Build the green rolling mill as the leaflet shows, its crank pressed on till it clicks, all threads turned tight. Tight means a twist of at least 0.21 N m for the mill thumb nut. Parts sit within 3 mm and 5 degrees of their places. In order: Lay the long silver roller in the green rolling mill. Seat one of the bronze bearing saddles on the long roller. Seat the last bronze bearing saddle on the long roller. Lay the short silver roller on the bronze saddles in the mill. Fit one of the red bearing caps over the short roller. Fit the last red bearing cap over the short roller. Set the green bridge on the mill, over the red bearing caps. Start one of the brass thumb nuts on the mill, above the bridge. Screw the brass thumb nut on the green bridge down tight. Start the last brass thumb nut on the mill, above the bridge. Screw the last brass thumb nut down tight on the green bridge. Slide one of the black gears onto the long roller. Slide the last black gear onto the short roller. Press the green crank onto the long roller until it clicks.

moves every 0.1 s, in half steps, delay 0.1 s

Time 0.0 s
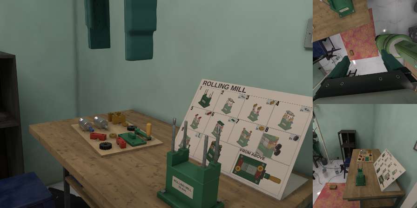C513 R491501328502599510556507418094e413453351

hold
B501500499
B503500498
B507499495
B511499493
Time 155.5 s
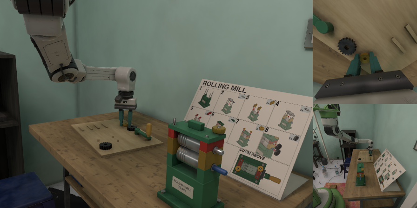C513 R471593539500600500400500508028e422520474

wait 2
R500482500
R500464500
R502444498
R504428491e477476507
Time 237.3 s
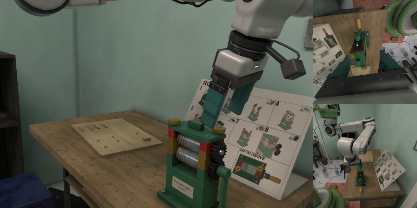C513 R536532371486595529429510431086e525457433

hold
hold
hold
hold
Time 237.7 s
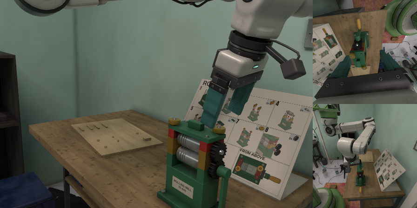C513 R536532371486595529429510431086e525457433

done
